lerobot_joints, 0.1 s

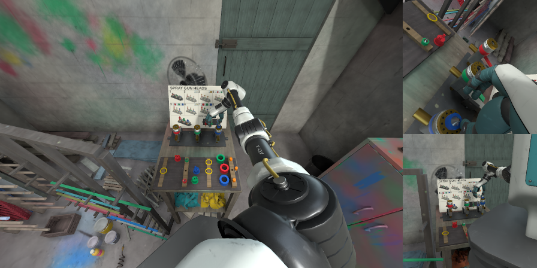R joints 48 44 44 66 -95 -82, 495 -527 975, 1 0 -100, 56 83 1, 37, tips 9 24 123, 24 77 126, 6 77 126, -10 40 66, -21 39 59. Torso joints 433. Base. Head -40 45. Camera 59 -57 1538, 54 -45 -72, -64 -77 0
{"j1.pos": 47.8, "j2.pos": 43.6, "j3.pos": 44.2, "j4.pos": 65.5, "j5.pos": -94.9, "j6.pos": -81.6, "grip.pos": 39, "thumb_x.pos": 8.7, "thumb_y.pos": 24.1, "thumb_z.pos": 123.2, "index_x.pos": 24.1, "index_y.pos": 76.5, "index_z.pos": 125.5, "middle_x.pos": 5.8, "middle_y.pos": 76.7, "middle_z.pos": 125.8, "ring_x.pos": -9.7, "ring_y.pos": 40.3, "ring_z.pos": 65.9, "little_x.pos": -21.1, "little_y.pos": 38.6, "little_z.pos": 59.1, "t1.pos": 433.1, "forward.pos": 0.0, "left.pos": 0.0, "turn_left.pos": 0.0, "pan.pos": -39.7, "tilt.pos": 45.3}

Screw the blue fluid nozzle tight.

{"j1.pos": 42.3, "j2.pos": 45.6, "j3.pos": 51.1, "j4.pos": 69.7, "j5.pos": -95.9, "j6.pos": -78.7, "grip.pos": 55, "thumb_x.pos": 18.7, "thumb_y.pos": 8.1, "thumb_z.pos": 124.2, "index_x.pos": 24.0, "index_y.pos": 77.1, "index_z.pos": 125.4, "middle_x.pos": 5.8, "middle_y.pos": 77.2, "middle_z.pos": 125.4, "ring_x.pos": -9.8, "ring_y.pos": 40.4, "ring_z.pos": 65.3, "little_x.pos": -20.8, "little_y.pos": 38.8, "little_z.pos": 58.7, "t1.pos": 433.0, "forward.pos": 0.0, "left.pos": -0.2, "turn_left.pos": -0.1, "pan.pos": -39.7, "tilt.pos": 45.3}
